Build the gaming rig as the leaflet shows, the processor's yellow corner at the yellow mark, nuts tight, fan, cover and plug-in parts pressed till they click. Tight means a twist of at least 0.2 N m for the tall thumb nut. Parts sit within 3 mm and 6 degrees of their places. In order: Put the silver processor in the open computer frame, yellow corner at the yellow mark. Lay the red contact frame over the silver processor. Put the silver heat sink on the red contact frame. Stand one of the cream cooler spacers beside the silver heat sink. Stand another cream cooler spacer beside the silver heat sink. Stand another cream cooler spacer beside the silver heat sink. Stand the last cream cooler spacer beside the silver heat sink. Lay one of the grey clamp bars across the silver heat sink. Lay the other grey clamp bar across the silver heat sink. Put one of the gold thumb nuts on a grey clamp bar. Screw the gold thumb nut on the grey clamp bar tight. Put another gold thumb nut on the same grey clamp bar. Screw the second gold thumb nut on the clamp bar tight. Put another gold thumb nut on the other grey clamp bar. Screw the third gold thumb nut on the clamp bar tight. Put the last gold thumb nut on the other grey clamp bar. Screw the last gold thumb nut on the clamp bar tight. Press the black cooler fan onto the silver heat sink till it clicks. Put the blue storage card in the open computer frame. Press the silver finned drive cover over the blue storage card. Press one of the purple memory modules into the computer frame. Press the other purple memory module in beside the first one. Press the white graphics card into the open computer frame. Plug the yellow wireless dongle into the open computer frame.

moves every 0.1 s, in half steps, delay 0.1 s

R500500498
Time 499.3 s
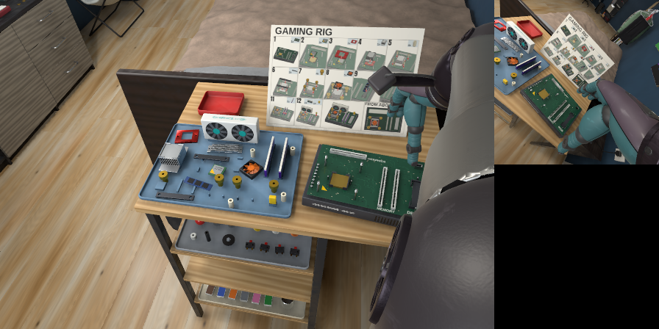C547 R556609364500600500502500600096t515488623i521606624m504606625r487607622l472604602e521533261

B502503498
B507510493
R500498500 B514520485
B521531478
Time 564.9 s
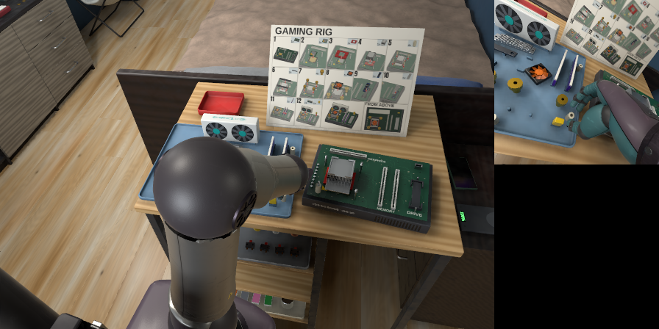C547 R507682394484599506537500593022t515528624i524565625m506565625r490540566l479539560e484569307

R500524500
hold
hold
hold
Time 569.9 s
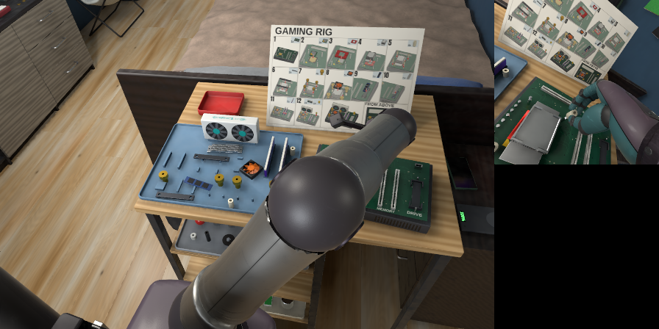C547 R558665406492599509534495594005t515536624i524558625m506556625r490542558l478541553e511578307

R496508500492500495500
R497508499
R499510498
R499510498
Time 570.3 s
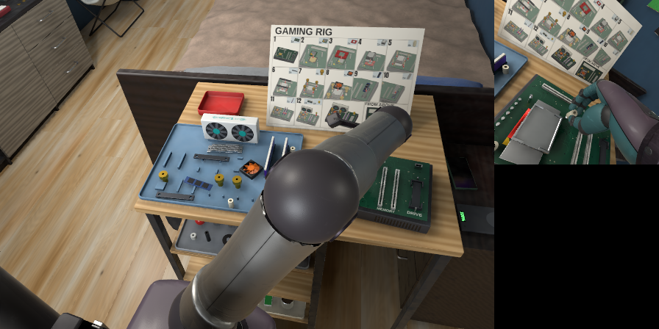C547 R558666406494600505534497594005t515536624i523558625m506556625r490542558l478541553e510578309

R499508498
hold
hold
hold
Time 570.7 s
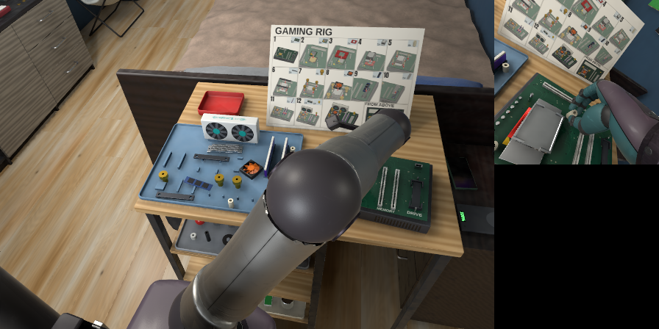C547 R557667406494600505534497594005t515536624i523558625m506556625r490542558l478541553e511578310

R499516498
R499534498
R499546498
R499544498
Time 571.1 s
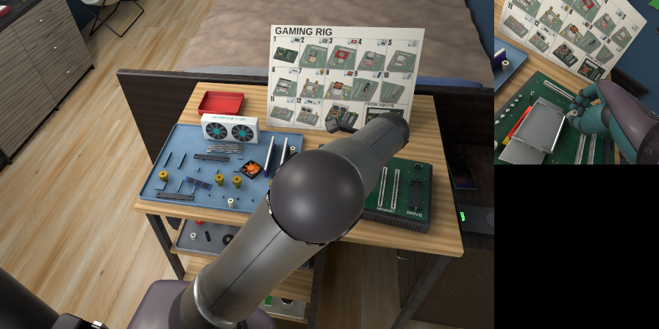C547 R558671406494600505534497594005t515536624i523558625m506556625r490542558l478541553e512579310

R497530499
Rt499506499i500498500l500500499
hold
Rt500506498m500497499l501500500
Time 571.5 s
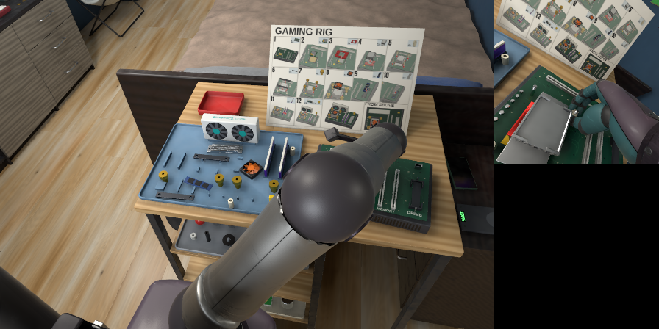C547 R557676406494600505534497594006t514536625i524557625m506556625r490542558l478541552e514581311

R499500498t500507498
Ri499497499m500496499
Rt500504499i500499499m500498499
R499498498t500500501i501500500m500500499l499500500
R499490498t500498500i500502500m500502500
R499476498t500496500i500504500m500504500
R499470498t500494499i500506500m500506500r500500502l501500501
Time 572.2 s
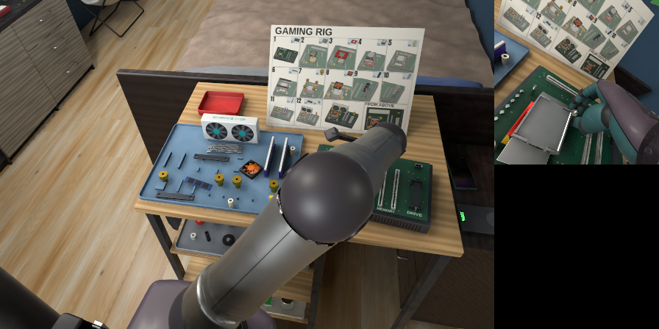C547 R557675406494600505534497594008t514535625i524559625m506558625r489543558l478541552e514580311

R499476498t500495499i500504500r500500503l501498503
Rt500498500r500498505l501499503
Rr500498504l501498503
Rt501501500r500500502l501499503
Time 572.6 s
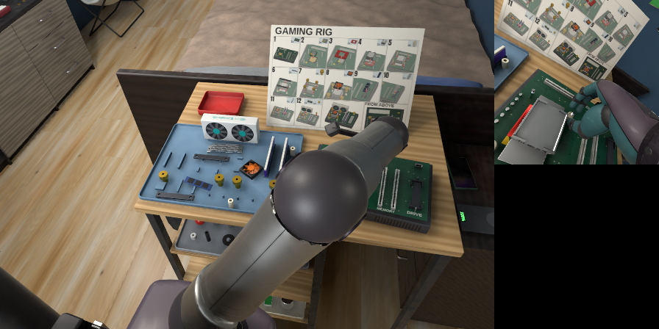C547 R558672406494600505534497594018t514530625i524563625m506563625r490541562l478540555e513579310

Rr500500502
R499496498t501498500i500502500m500502500r500500502l500500502
R499480498
R496458500t500498500l500500501
R485430509499500498500r500499501
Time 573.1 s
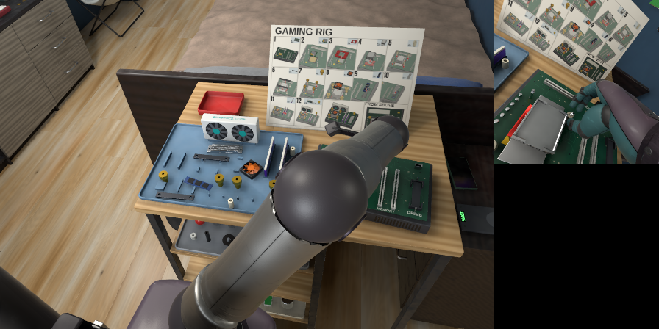C547 R558671406494600505534497594020t515529625i524565625m506564625r490541565l478539559e512579310

R468414520
R439420542498502497500
R413440558496502498500
R397468572496504498500
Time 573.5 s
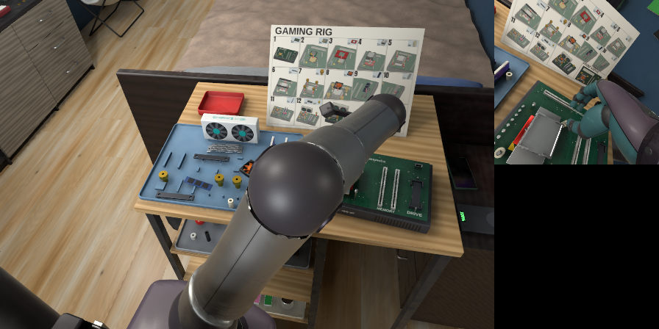C547 R553659409495600504534498594022t515528624i524565625m506565625r490540566l478539559e504575311

R391492576497504495500
R391516576497504495500
R395534573
R402554569498502497500
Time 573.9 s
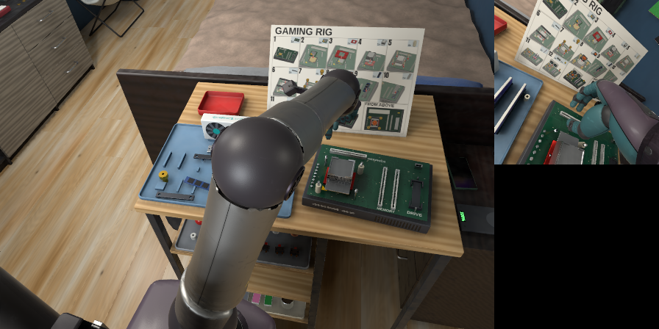C547 R536656421497600502536499593022t515528624i524565625m506565625r490540566l478539559e495572319

R409572562498502497500
R425590550498502497500
R443598537
R466592521499502498500
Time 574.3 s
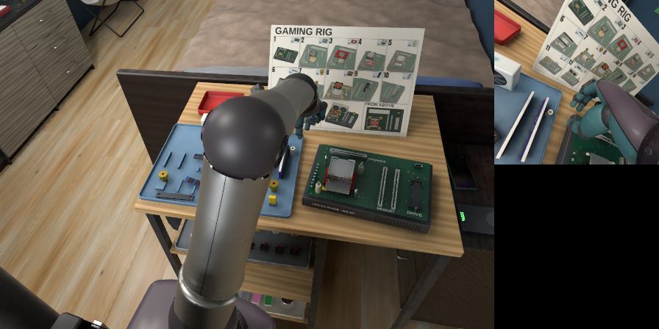C547 R521667433499600500537500593022t515528624i524565625m506565625r490540566l478539559e492574330

R483572510
R494544501
hold
hold
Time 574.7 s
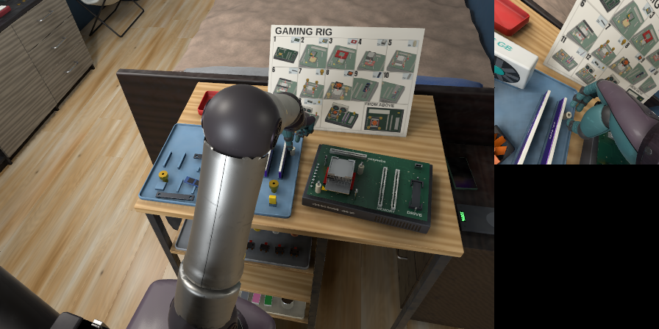C547 R516681436500600499538501593022t515528624i524565625m506565625r490540566l478539559e491577339

hold
R500510500
R500520500
R500526500
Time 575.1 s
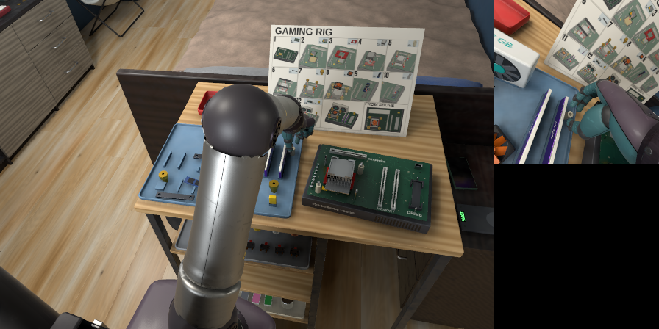C547 R516682435500600500538500593022t515528624i524565625m506565625r490540566l478539559e491577340

R500522500
R499514498
hold
hold
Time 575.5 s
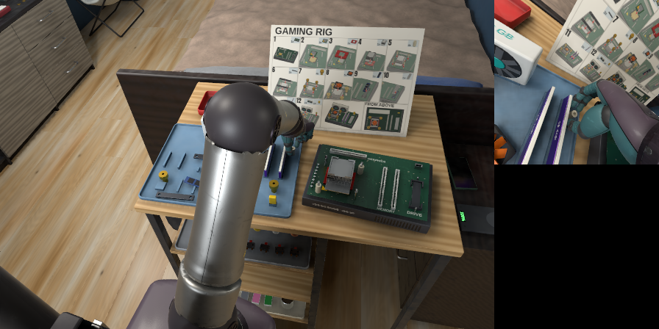C547 R516686436500600500538500593022t515528624i524565625m506565625r490540566l478539559e491578342

hold
Rt500505500i500495500m500495500
hold
Rt500505500i500495500m500495500
Rt500505500i500495500m500495500
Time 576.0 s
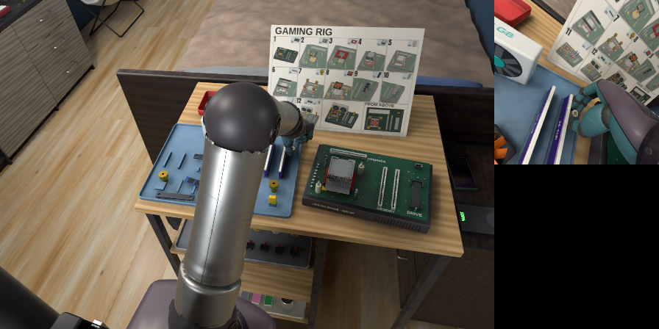C547 R516686436500600500538500593015t515532625i524562625m506561625r490540566l478539559e491578342

Rt500505500i500495500m500495500
Rt500505500i500495500m500497500
Rt499500499i499495500m500500499
Ri499494500
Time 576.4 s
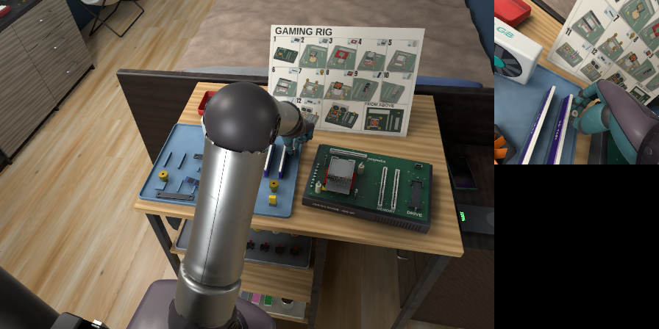C547 R516686436500600500538500593007t516535625i524556626m506558626r490540566l478539559e491578342

Rt500506498i499499499m500496498
Rt501509498m500495499r500501498l501501498
R501498497m500495499r500500497
R501492497i500499500l501500497
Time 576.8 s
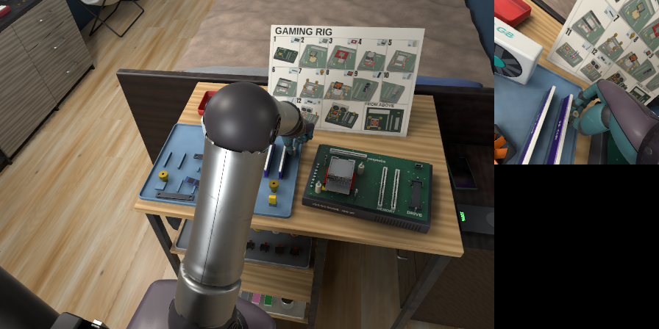C547 R516686436500600500538500593005t515536624i523554625m506558626r490540566l479539559e491578342

R501486497t500506499m500494498r500500497l500500498
R502480499t499505499i500498499l500500498
R502478499
R500482500t499506498r500501498l500501499e507498489
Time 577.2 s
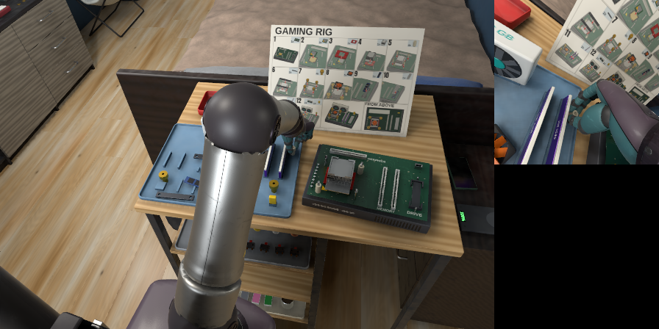C547 R516684436500600500538500593005t516536625i524554625m507558626r490540562l479539556e491578341

hold
hold
hold
hold
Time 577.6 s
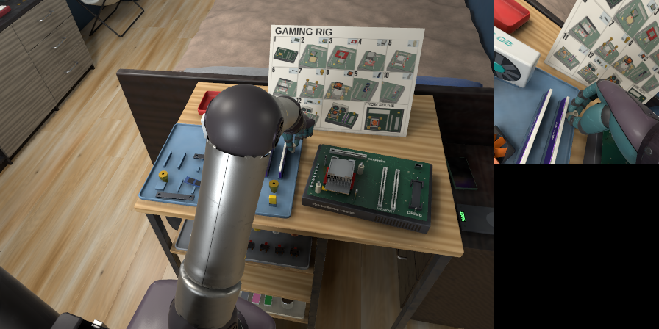C547 R516682436500600500538500593005t516536625i524554625m507558626r490541560l478540554e492578340

R501480497
R501460495
R511432484502500499500
R525416468501498497500
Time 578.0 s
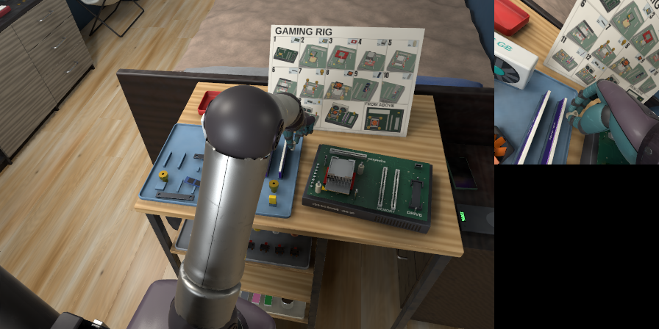C547 R516679436500600500538500593005t516536625i524554625m507558626r490541560l478540554e492577338

R548418445500496493500
R565434425499496491500
R575456412499496491500i500500501m499494497
R575474412499496491500
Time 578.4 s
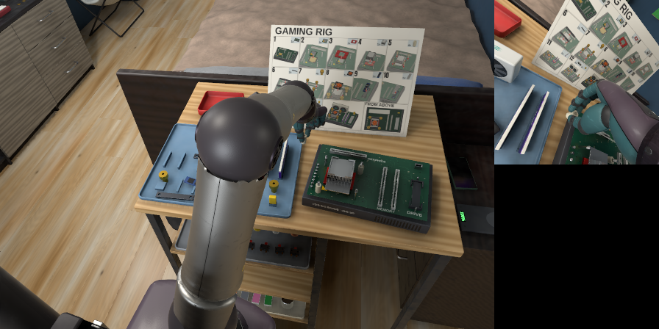C547 R524666427504600500536498593005t516536625i524554625m507558626r490541560l478540554e491573327

R564488424500496493500
R549500442500496493500
R529502466i499498499
hold
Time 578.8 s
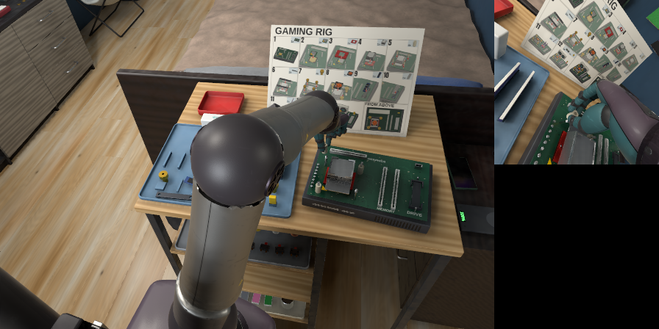C547 R535664415508600501534497594005t516536625i524554626m506558626r490541560l478540554e491571318

Rr500501499l501500499
Rt499507498
hold
hold
R500502496502500508500
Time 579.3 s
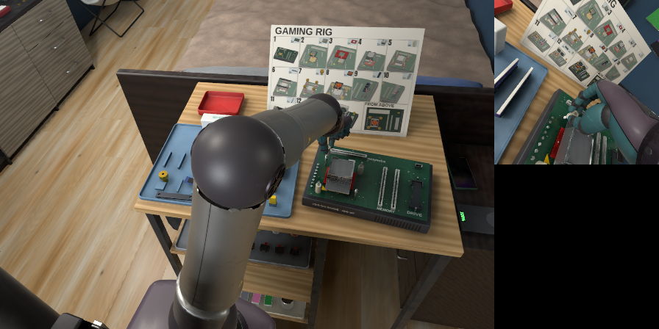C547 R536665414509600500534497594005t516536625i523554625m506558626r490542559l479540554e491571317

R500506496506500513500
R501508495506500513500
R501508497
R499510498
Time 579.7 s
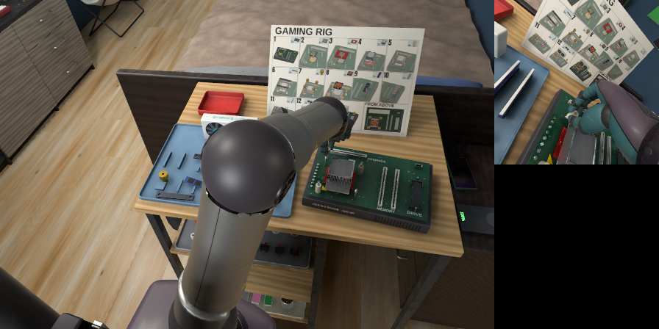C547 R536666413503600503534496594005t516536625i523554625m506558626r490542559l479540554e494572316

R499512498t498506499l500500501
hold
hold
hold
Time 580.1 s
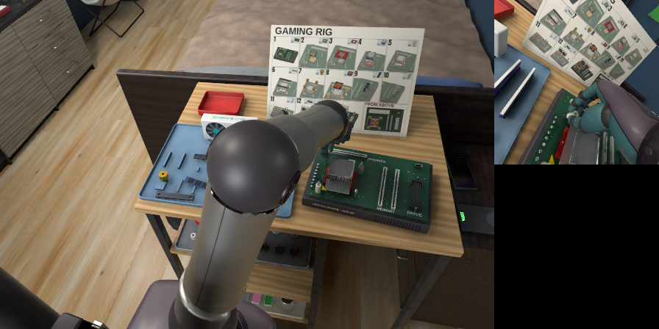C547 R536667414503600503534496594005t515536625i523554625m506558626r490542559l479540554e495572316

hold
R499516498
R499534498
R499546498t499507498i501500500
R499544498
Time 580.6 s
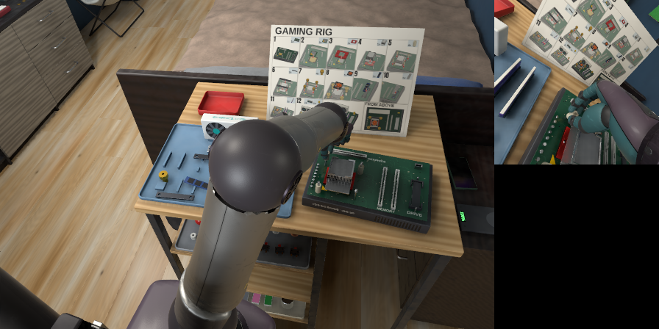C547 R536670414503600503534496594005t515536625i523554625m506558626r490542559l479540554e496573317

R501530497
Rt500507498i499499500m500495498
hold
hold
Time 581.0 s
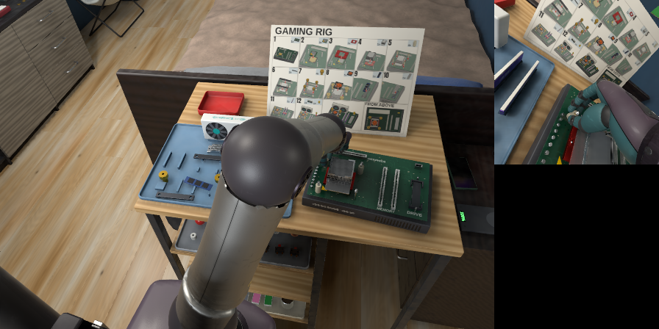C547 R536676414503600503534496594005t515536625i524554625m506558626r490542559l479540554e499574319

Rt499505498i500499499m500496498
R499500498t500502500m500498500
R499498498t500499500i500501500m500501500
Rt500497500i500504501m500503500
Rt500495500i500506501m500505500
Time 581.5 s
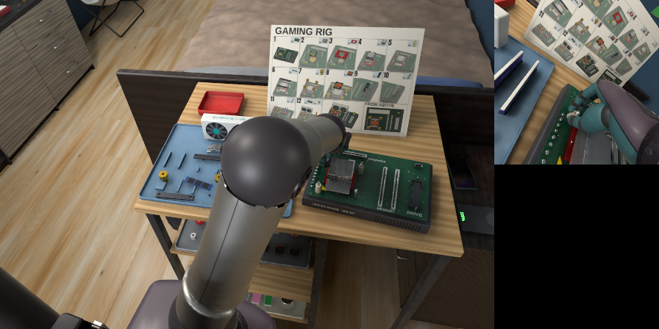C547 R535676414503600503534496594007t515535625i524554625m506559627r490542559l479540554e499574319

Rt500491499i500511500m500509499r500499503l500500502
Rt500494499i500508499m500504499r500499505l500499504
Rt500497499
Ri500501500r500499503l501499503
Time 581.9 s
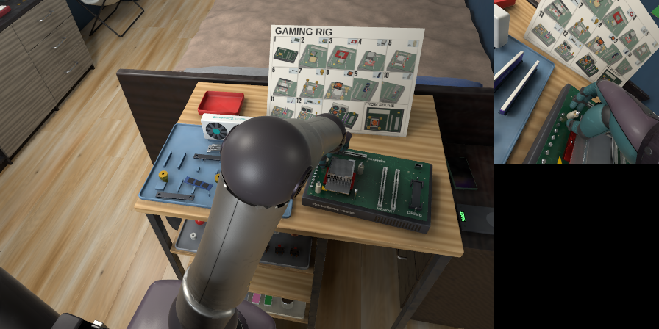C547 R535676414503600503534496594022t515528624i524564625m506566625r490541563l478540557e499574319

Rt500501500m500499500
Rr500500502
R501488497r500500501
R499480498
R499472498
R499474498
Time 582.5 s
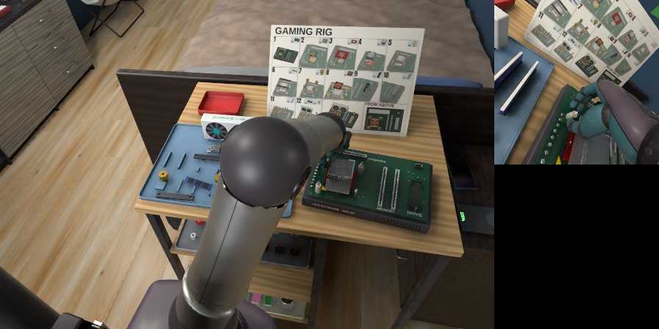C547 R536674414503600503534496594021t515529624i524564625m506565625r490540566l479539559e498573318

hold
hold
hold
R499498498
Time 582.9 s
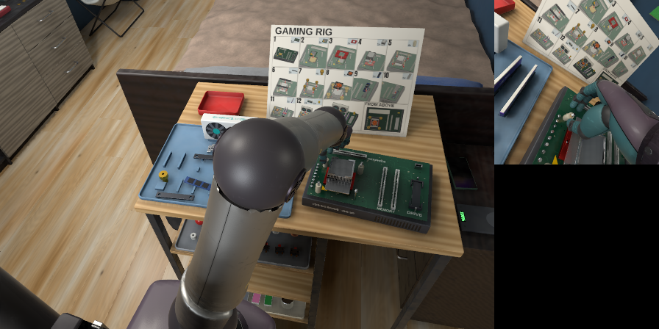C547 R535671414503600503534496594021t515529624i524564625m506565625r490540566l479539559e497573317

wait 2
R495482496500498500500i500501500
R489468493500492500500
R466464486499476503500
R440474475499456505500e524504443
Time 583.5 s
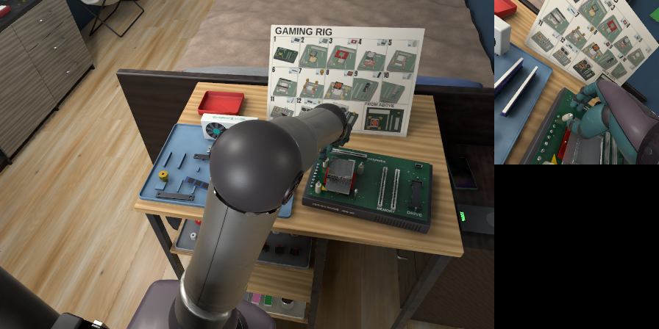C547 R534668413503600503532496595022t515529624i524565625m506565625r490540566l479539559e496572316

R417486468501440509500e544512434
R405492464499430510500e555520433
R397496462499426510500
R393500462497424511500
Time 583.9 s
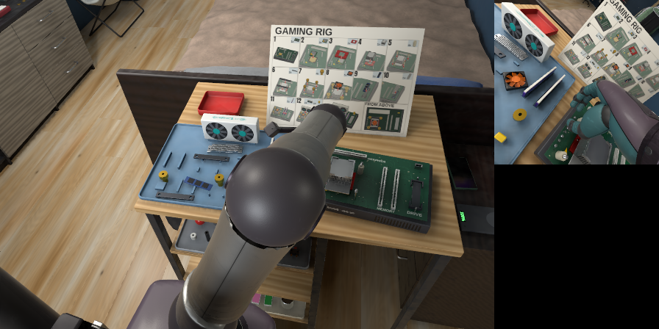C547 R521666408497600502499498600022t515529624i524565625m506565625r490540566l479539559e500573306

R392506461497422511500
R392510461495422510500
R392514461494422509500
R393518462494424509500
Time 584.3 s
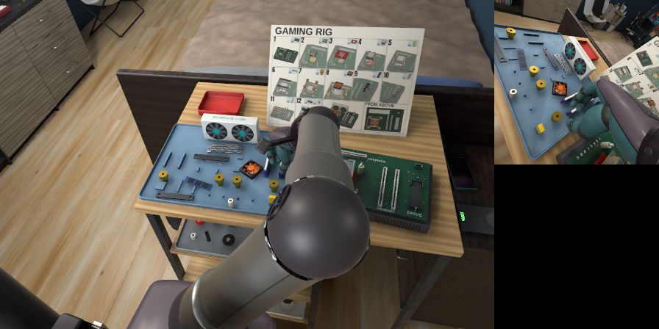C547 R503667402492600498456499590022t515529624i524565625m506565625r490540566l479539559e511579300

R391524463493424507500
R391532463493424507500
R397540465491428505500
R409548469491436505500
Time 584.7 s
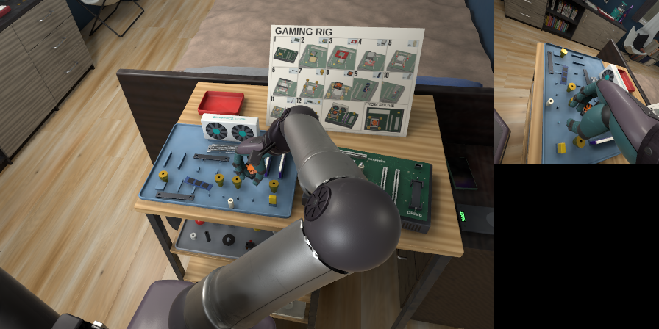C547 R485671396491599490422499562022t515529624i524565625m506565625r490540566l479539559e520585305

R432550476492452502500
R456548485497470502500
R478532490498484501500
hold
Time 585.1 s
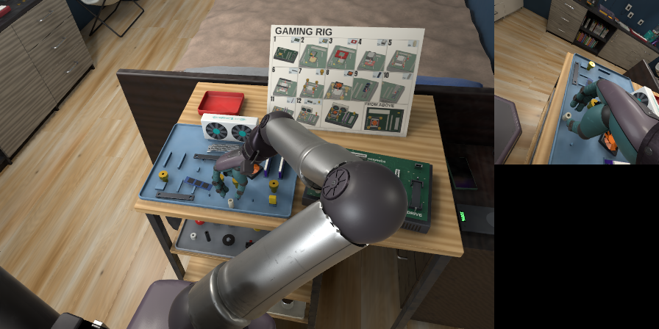C547 R474679392493598484408500539022t515529624i524565625m506565625r490540566l479539559e527591316

R498504497
hold
hold
hold
R502510499
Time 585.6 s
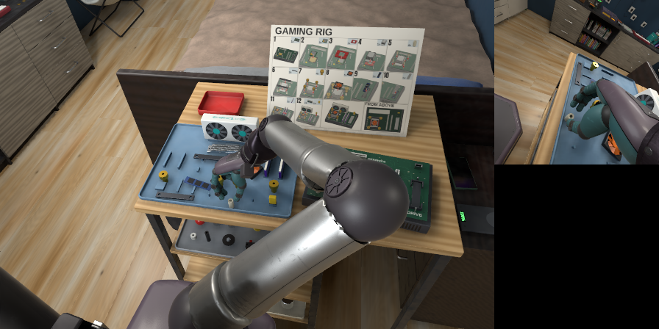C547 R473681392493598484407500537022t515529624i524565625m506565625r490540566l479539559e528592317

R503522501
R503528501
R502526499
R501516497
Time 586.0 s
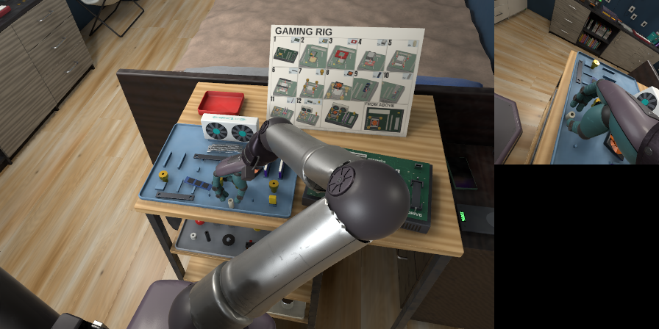C547 R474684392493598484407500537022t515529624i524565625m506565625r490540566l479539559e529593319

hold
R499502498
hold
hold
hold
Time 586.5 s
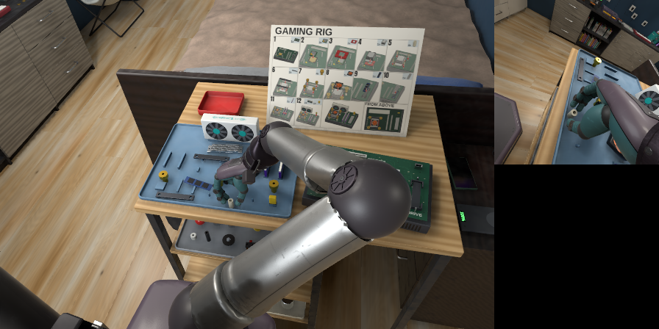C547 R474686392493598484407500537022t515529624i524565625m506565625r490540566l479539559e530594320

Rt500504500i500496500m500495500
hold
Rt500504500i500496500m500495500
Rt500504500i500495500m500495500
Rt500504500m500495500
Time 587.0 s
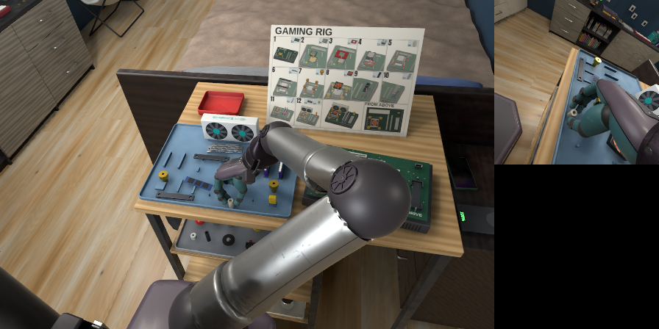C547 R474686392493598484407500537014t515532624i524562625m506560625r490540566l479539559e530594320

Rt500504500i500495500m500495500
Rt500502500i500495500m500494500
Rt500502499i500499499m500498499
Rt500507498i499498499m500498498r500500498l500500499
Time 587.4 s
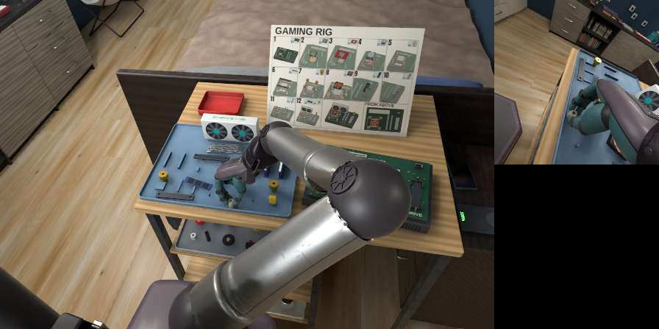C547 R474686392493598484407500537007t515535625i524557626m506555626r490540566l479539559e530594320

Rt500509497r500500497l500500497
R501496497i499497499m500497498
R499492498i499496498m500496498r500500497l501500497
R499484498i499495498m500495498r500500497
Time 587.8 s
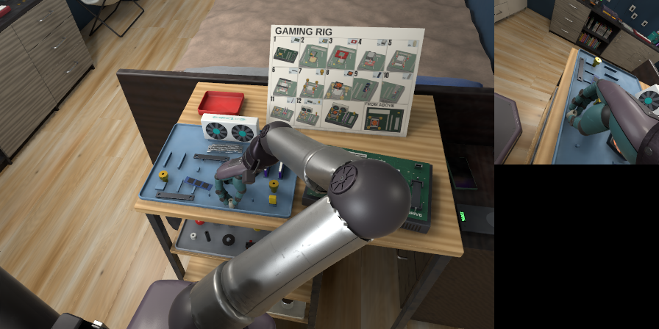C547 R474686392493598484407500537005t515537624i524558626m506556625r490540563l479539557e530594320

R499480498l501501498
R501480497r500500497l500501498
hold
hold
